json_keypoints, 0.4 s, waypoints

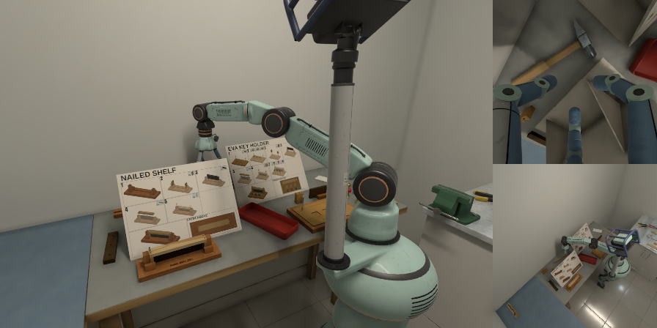R 571 363 192, -1 0 -100, -99 -17 1, 53, tips 0 -35 147, 30 17 146, -30 17 147. Base. Camera -519 699 634, 84 -41 -35, -44 -90 0
{"arm": {"points": [572.4, 362.1, 312.1, 607.2, 368.6, 191.8, 535.6, 356.4, 192.4], "thumb": [0.0, -34.7, 146.7], "index": [29.6, 17.4, 146.2], "middle": [-29.5, 16.8, 146.6]}, "base": [0.0, 0.0, 0.000]}

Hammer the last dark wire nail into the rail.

{"arm": {"points": [575.4, 368.1, 226.0, 610.8, 375.2, 105.8, 538.6, 361.1, 106.2], "thumb": [0.0, -34.6, 146.8], "index": [30.3, 18.0, 146.3], "middle": [-30.7, 17.0, 146.3]}, "base": [0.0, 0.2, 0.000]}
